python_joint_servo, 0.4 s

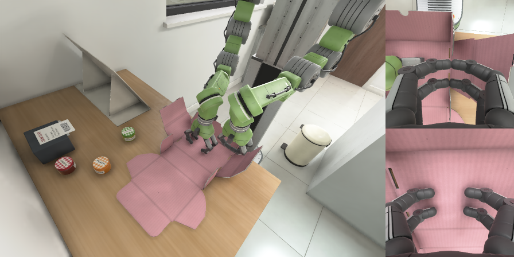R joints -20 12 28 57 140 118 71, 533 -34 0, 2 0 -100, 1 100 0, 45, tips 19 -30 130, 18 30 130, -18 31 130, -18 -31 130. L joints -10 17 57 22 120 152 38, 524 103 112, -30 0 -95, 1 100 0, 0, tips 19 8 131, 18 -5 130, -18 -7 130, -18 6 130. Torso joints 734. Base. Camera 981 202 619, -59 -37 -72, -63 77 11
right.servo_j([-0.346, 0.218, 0.483, 0.989, 2.444, 2.063, 1.232])
right.gripper.move(0.045)
right.move_thumb(0.019, -0.030, 0.130)
right.move_index(0.018, 0.030, 0.130)
right.move_middle(-0.018, 0.031, 0.130)
right.move_ring(-0.018, -0.031, 0.130)
left.servo_j([-0.180, 0.303, 0.999, 0.393, 2.099, 2.645, 0.655])
left.gripper.move(0.000)
left.move_thumb(0.019, 0.008, 0.131)
left.move_index(0.018, -0.005, 0.130)
left.move_middle(-0.018, -0.007, 0.130)
left.move_ring(-0.018, 0.006, 0.130)
torso.move(0.734)
base.move(0.000, 0.000, 0.000)

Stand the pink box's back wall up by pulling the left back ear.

right.servo_j([-0.343, 0.209, 0.496, 0.940, 2.471, 2.013, 1.254])
right.gripper.move(0.053)
right.move_thumb(0.018, -0.034, 0.132)
right.move_index(0.018, 0.035, 0.134)
right.move_middle(-0.018, 0.035, 0.132)
right.move_ring(-0.018, -0.032, 0.133)
left.servo_j([-0.176, 0.422, 0.708, 0.724, 2.362, 2.179, 0.969])
left.move_thumb(0.019, 0.007, 0.130)
left.move_index(0.018, -0.002, 0.129)
left.move_middle(-0.018, -0.005, 0.128)
left.move_ring(-0.018, 0.004, 0.129)
torso.move(0.732)
